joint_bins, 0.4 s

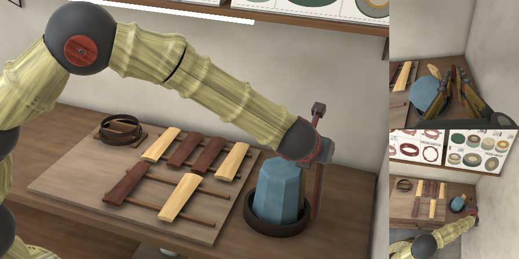R joints 37 14 26 86 -104 -38 -109, 724 -316 232, 80 15 -59, 23 -97 6, 12. Torso joints 94. Base. Camera -134 -713 839, 62 59 -52, 70 -72 1

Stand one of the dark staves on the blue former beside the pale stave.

129 130 129 126 123 111 119 1 128 128 128 128
